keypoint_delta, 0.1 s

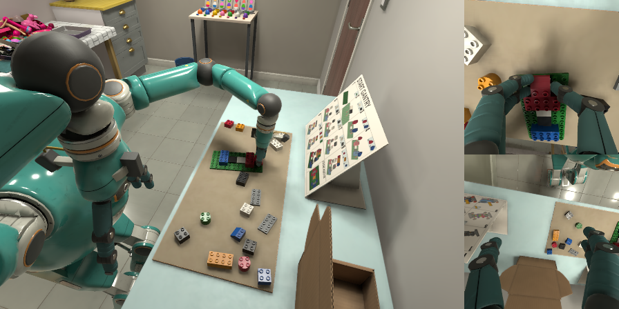R -157 337 223, 0 100 0, 3 0 100, 126, tips 0 -75 146, 12 74 147, -12 74 147. L 112 617 664, -2 100 8, -22 7 -97, 27, tips 0 22 144, 12 -20 146, -12 -24 147. Base. Camera 1454, 1 67 74, 100 -2 0

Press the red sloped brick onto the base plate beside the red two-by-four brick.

R500500500 L501483501497501492501499509t500505500i500493500m500495500 B500500500
